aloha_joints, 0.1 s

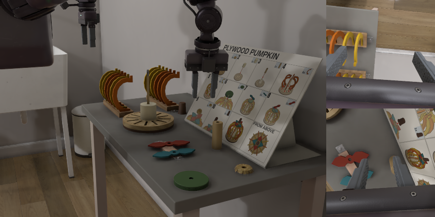R joints 114 46 -120 99 -66 17 -105, 514 -211 911, 5 15 -99, 93 -37 -1, 40. L joints 8 128 -5 128 -67 31 130, 343 380 1006, 0 0 -100, 0 100 0, 110. Torso joints 678. Base. Camera -16 -1044 1146, 42 87 -28, 90 -44 0
[0.135, 2.236, -0.091, 2.234, -1.176, 0.547, 2.268, 1.00, 1.986, 0.805, -2.101, 1.735, -1.152, 0.292, -1.835, 0.36, 0.678, 0.000, 0.000, 0.000]

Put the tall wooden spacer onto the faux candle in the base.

[0.137, 2.236, -0.093, 2.234, -1.176, 0.548, 2.268, 1.00, 1.950, 0.738, -2.168, 1.603, -1.198, 0.274, -1.918, 0.36, 0.678, 0.000, 0.000, 0.000]
